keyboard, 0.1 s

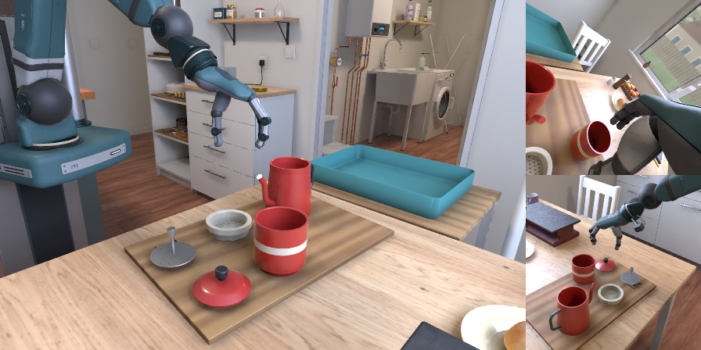R -42 176 660, 6 99 -13, 94 -10 -32, 70, tips 15 5 125, 21 88 125, 4 91 125. Camera 1162, 1 35 94, 100 -2 0

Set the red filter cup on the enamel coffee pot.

> d6 f18 s11 k4 q2 l1 x21 thumb 0 4 0 index 0 -3 0 middle 0 -4 0
